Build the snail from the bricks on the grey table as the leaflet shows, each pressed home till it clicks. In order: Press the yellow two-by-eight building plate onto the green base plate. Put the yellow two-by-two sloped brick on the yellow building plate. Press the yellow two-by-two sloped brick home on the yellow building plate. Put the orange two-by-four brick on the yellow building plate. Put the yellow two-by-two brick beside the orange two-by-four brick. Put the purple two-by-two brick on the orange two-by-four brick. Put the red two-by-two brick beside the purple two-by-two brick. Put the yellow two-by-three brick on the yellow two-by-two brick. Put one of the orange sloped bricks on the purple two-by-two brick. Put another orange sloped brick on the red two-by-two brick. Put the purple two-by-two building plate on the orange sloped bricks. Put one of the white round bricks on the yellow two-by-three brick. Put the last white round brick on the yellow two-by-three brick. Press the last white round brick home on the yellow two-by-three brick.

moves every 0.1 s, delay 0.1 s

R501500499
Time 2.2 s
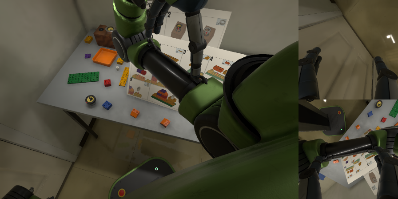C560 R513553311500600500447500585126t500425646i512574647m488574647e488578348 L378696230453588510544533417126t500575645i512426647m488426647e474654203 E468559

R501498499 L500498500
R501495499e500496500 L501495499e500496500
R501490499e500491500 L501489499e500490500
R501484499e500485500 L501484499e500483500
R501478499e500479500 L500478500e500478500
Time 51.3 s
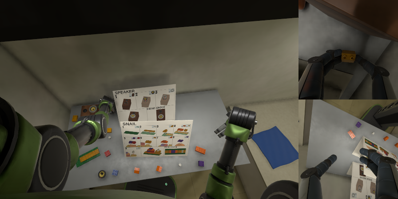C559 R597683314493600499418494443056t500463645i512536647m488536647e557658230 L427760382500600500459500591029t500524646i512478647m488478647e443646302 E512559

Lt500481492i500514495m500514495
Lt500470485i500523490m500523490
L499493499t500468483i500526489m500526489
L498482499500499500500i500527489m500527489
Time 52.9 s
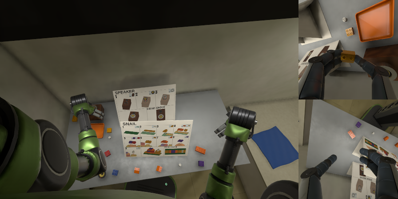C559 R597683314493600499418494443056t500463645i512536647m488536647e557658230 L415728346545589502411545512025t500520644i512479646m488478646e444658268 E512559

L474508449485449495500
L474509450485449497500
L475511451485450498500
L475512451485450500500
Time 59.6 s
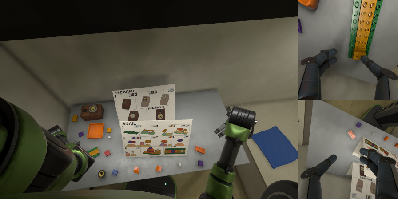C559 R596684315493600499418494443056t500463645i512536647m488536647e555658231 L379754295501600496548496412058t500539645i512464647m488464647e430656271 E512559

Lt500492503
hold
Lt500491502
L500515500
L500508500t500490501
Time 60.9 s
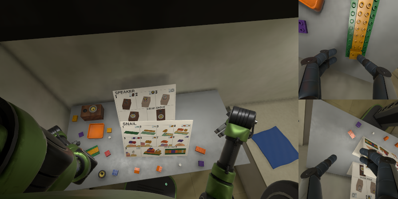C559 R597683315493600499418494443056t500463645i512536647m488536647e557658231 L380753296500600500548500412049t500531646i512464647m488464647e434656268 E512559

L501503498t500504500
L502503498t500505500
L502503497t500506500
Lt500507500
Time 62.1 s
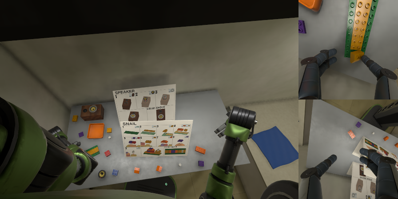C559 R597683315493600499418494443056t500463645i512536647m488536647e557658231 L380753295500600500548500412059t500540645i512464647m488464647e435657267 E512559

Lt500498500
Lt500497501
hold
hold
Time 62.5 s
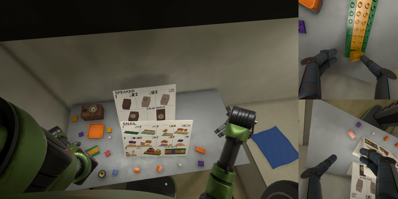C559 R597683315493600499418494443056t500463645i512536647m488536647e557658231 L380753295500600500548500412056t500538646i512464647m488464647e435657267 E512559

Lt500498500
hold
hold
hold
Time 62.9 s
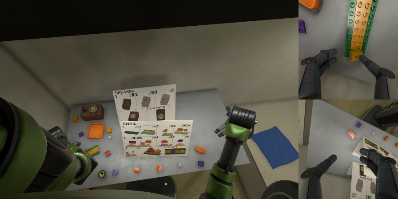C559 R597683315493600499418494443056t500463645i512536647m488536647e557658231 L380753295500600500548500412055t500536645i512464647m488464647e435657267 E512559

hold
hold
L501501498t500501500
L501499498
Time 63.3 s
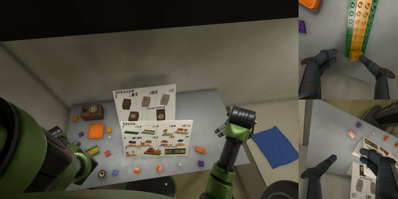C559 R597683315493600499418494443056t500463645i512536647m488536647e557658231 L380753295500600500548500412055t500536645i512464647m488464647e435657267 E512559

L501498498
L501496499
L501495499t500501501
L501493498
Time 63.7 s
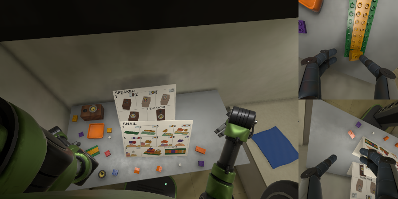C559 R597683314493600499418494443056t500463645i512536647m488536647e557658230 L381752295500600500548500412056t500537645i512464647m488464647e436657266 E512559

L503494491500501500500
L504496484500502500500
L504498485
L502499489
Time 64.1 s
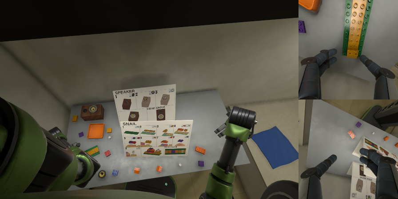C559 R597683314493600499418494443056t500463645i512536647m488536647e557658230 L382751291500600500546500411056t500537646i512464647m488464647e438657264 E512559

L500499495500501500500
hold
hold
hold
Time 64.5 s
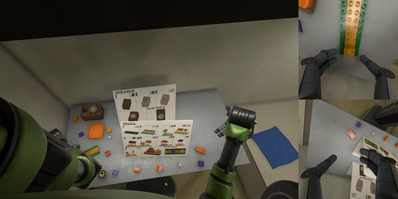C559 R597683314493600499418494443056t500463645i512536647m488536647e557658230 L382750290500600500546500411056t500537646i512464647m488464647e439657264 E512559

L497501510
L493503520
L491505524
L492505521
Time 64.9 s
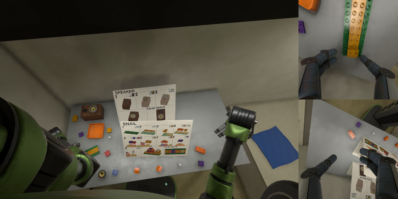C559 R597683315493600499418494443056t500463645i512536647m488536647e557658231 L379752296500600500546500411056t500537646i512464647m488464647e435657267 E512559

L495506513
L498505506
L500506501t500499499
L500508499
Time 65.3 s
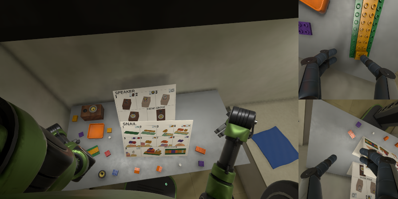C559 R597683314493600499418494443056t500463645i512536647m488536647e557658230 L379753298500600499546499411057t500538646i512464647m488464647e431656270 E512559

L500509499
L499510499
L500511500
L501512500t500498501
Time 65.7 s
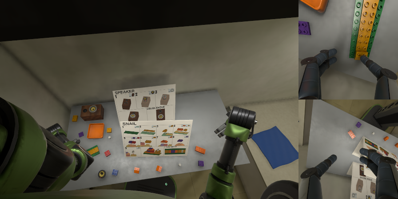C559 R597683315493600499418494443056t500463645i512536647m488536647e556658231 L378754299501600498546498411057t500539644i512464647m488464647e429655272 E512559

L501513500t500497501
L501514499
Lt500496502
L501514499
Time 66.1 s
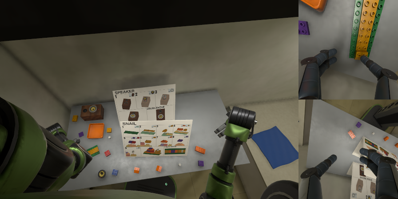C559 R597684315493600499418494443056t500463645i512536647m488536647e556658231 L377754299501600497546496411057t500538644i512464647m488464647e427654273 E512559

hold
hold
Lt500496503
Lt500495503
hold
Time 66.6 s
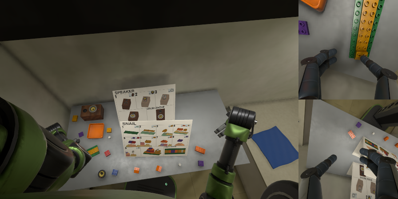C559 R597683315493600499418494443056t500463645i512536647m488536647e556658231 L377754299502600496546496411057t500538645i512464647m488464647e427654273 E512559

hold
R497505500499498500500 L502507499t500495502
R496512499499496499500 L502499500
R495522497499494499500 L502487500505501502500t500495501
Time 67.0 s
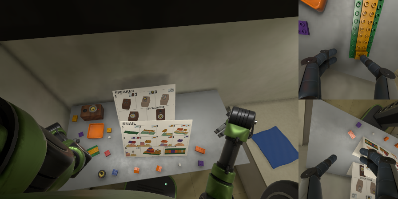C559 R597685315493600498419493442056t500463645i512536647m488536647e556658231 L378753299501600496546496411056t500537647i512464647m488464647e428655272 E512559

R495529495499493499500 L502474503506503502500t500495500
R496535494498492499500 L507460514508511503500t500499499
R497539492499491499500 L514452526512521503500t500503499
R497541492499490499500 L523450541514532503500t500504499
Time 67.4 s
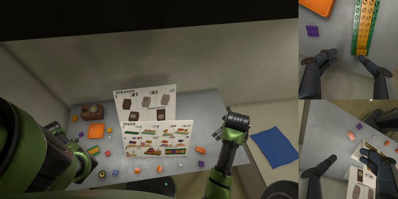C559 R596695313495600496424493435056t500463645i512536647m488536647e555658225 L380743302499600504537504407053t500534646i512464647m488464647e438657266 E512559

R496542492500490499500 L528451551515539503500t500503499
R495542492500490499500 L532453558514542502500
R494542492501491499500 L535454560512541501500
R494542492501491499500 L537454560510539500500
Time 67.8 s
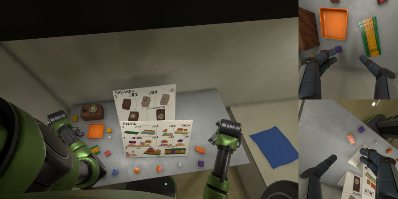C559 R594710311497600495433494426056t500463645i512536647m488536647e553657221 L391726323503598520489521403056t500537646i512464647m488464647e445658262 E512559

R494542492501492499500 L538453559509537500500
R495542492502492499500 L539453559509536500500
R495541492502492499500 L539453558509536500500
R495541491502493499500 L540453558509535501500
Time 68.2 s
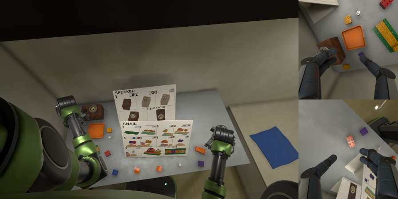C559 R592724308498600496440495420056t500463645i512536647m488536647e552657217 L403711342512596526452529417056t500537646i512464647m488464647e445658265 E512559

R495541491503493499500 L541453556509533502500
R495542492503494499500 L541452556509531503500
R495542492503495499500 L541451555509529503500
R495542493503496499500 L541450555509527503500
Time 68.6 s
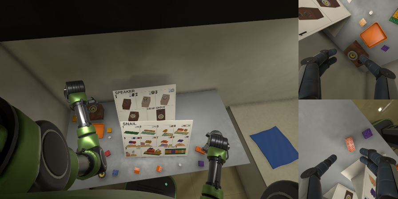C559 R591735306500600498444498417056t500463645i512536647m488536647e551656215 L414698358517594530428533438056t500537646i512464647m488464647e445657273 E512559

R496541494503496499500 L542450554508525503500
R497537495 L543450553508523504500
R499533496 L543450551508522504500
R500525498 L539454546508519504500
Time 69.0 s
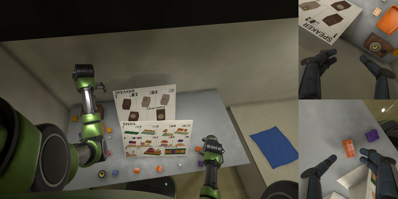C559 R590748305500600500447500415056t500463645i512536647m488536647e551657217 L428682376522592532413533463056t500537646i512464647m488464647e445654284 E512559

R500518499 L534459539507516503500
R500511499 L527468530506511502500
L520476521505508501500
L511486512
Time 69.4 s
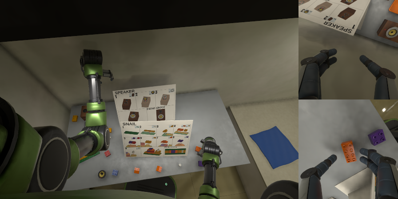C559 R590753305500600500447500415056t500463645i512536647m488536647e552657218 L437671387524591535408532478056t500537646i512464647m488464647e447651293 E512559

L505492505
hold
hold
R500499499
hold
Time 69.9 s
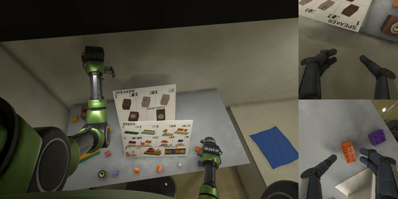C559 R590753305500600500447500415056t500463645i512536647m488536647e552657218 L439669389524590536408533480056t500537646i512464647m488464647e447650295 E512559

R499504499t500505500i500495500m500495500
R498512499
R498519499500499501500t500505500i500495500m500495500
R499521499t500505500i500495500m500495500
R499517499t500505500i500495500m500495500
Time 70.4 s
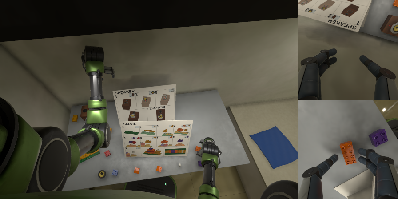C559 R589758305500600500448500415046t500468646i512531647m488531647e553657221 L439669389524590536408533480056t500537646i512464647m488464647e447650295 E512559

R500510498500500500500t500505500i500495500m500495500
R500504499t500505500i500495500m500495500
Rt500505500i500495500m500495500
Rt500505500i500495500m500495500
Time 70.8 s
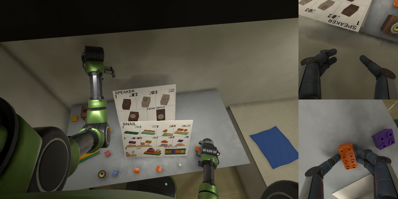C559 R589760304500600500448500415035t500474646i512526647m488526647e553657222 L439669389524590536408533480056t500537646i512464647m488464647e447650294 E512559

Rt500505500i500495500m500495500
Rt500500499i500495500m500499500
Rt500499500i500495500
Rt500508497i500495498m500493498
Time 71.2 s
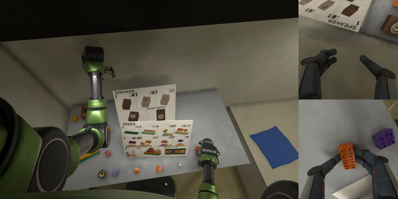C559 R589760305500600500448500415030t500476646i512521647m488524647e553658222 L439669389524590536408533480056t500537646i512464647m488464647e447650295 E512559

Rt500522492i500487495m500484495
Rt500533484i500478490m500475490
Rt500534483i500475489m500473489
Rt500532484i500474489
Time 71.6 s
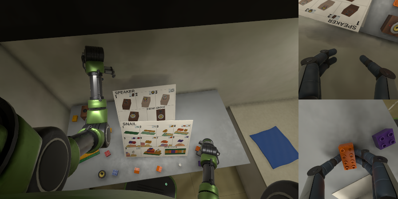C559 R589760305500600500448500415025t500479644i512521646m488523647e553658222 L439669389524590536408533480056t500537646i512464647m488464647e447650294 E512559

Ri500474488m500472488
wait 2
R500487499
R500474499
R500457501499500500500
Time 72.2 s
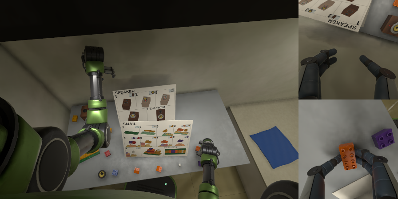C559 R589756305500600500448500415025t500479644i512520646m488522647e553657220 L439669389524590536408533480056t500537646i512464647m488464647e447650294 E512559

R499446504
R497436508498501501500
R495430510497501501500
R494426512497501501500
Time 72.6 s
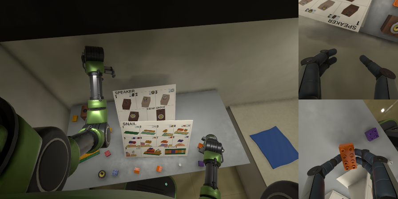C559 R589738307500600498447498415025t500479644i512520646m488522647e551656215 L439669389524590536408533480056t500537646i512464647m488464647e447650295 E512559

R493425512497501501500
R492425512498501501500
R491424512499502501500
R491424512500502501500
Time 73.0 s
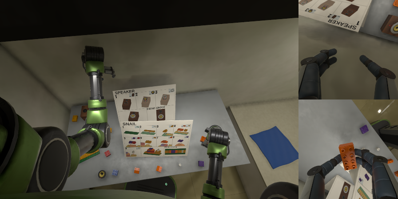C559 R586711311499600496446496416025t500479644i512520646m488522647e553656215 L439669389524590536408533480056t500537646i512464647m488464647e447650294 E512559

R491425512501503501500
R491432510t500530485i500473488
R492441508502502501500
R494454506502502501500
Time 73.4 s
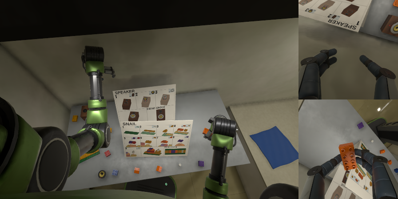C559 R583692315498600498444497417025t500479644i512520646m488522646e555657220 L439669389524590536408533480056t500537646i512464647m488464647e447650294 E512559

R496466504
R498480502
hold
hold
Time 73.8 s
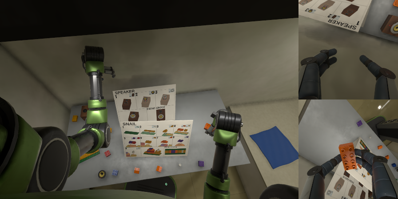C559 R582683316498600499443498418025t500479644i512520646m488522646e556658223 L439669389524590536408533480056t500537646i512464647m488464647e447650294 E512559

R500499499
hold
hold
B497502500
B490506502
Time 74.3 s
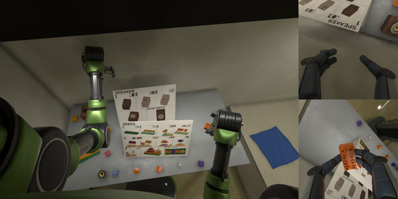C559 R582684316497600499443498418025t500479644i512520646m488522646e555658223 L439669389524590536408533480056t500537646i512464647m488464647e447650294 E512559

B479513504
B468520506
B458526507
R494497495501500499500 B451530508
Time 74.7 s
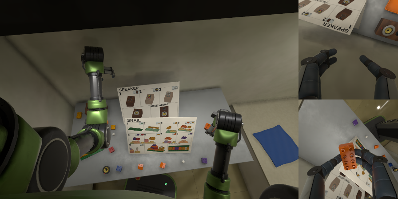C560 R581684314497600499443497418025t500479644i512520646m488522646e554658220 L438669387524590536407532480056t500537646i512464647m488464647e445650292 E512559

R497498497 L497499497 B446533509
B445535509
B446534509
B449532508
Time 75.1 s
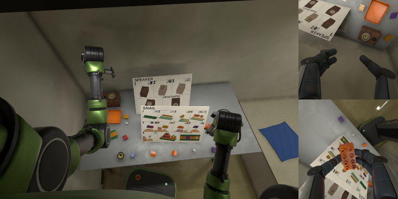C559 R582683316498600500443498418025t500479644i512520646m488522646e556658223 L439669389525590536408533480056t500537646i512464647m488464647e448650295 E512559

B454528508
B462523507
B472517505
Rt500530486i500473487 B483511503
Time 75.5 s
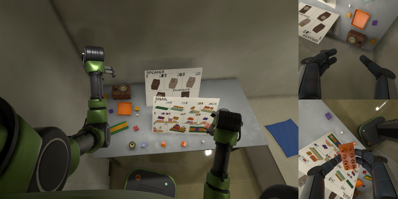C559 R583683317498600500443499418025t500479644i512520646m488522646e558658225 L440669390525590536408533481056t500537646i512464647m488464647e450650297 E512559

hold
R503502503
hold
hold
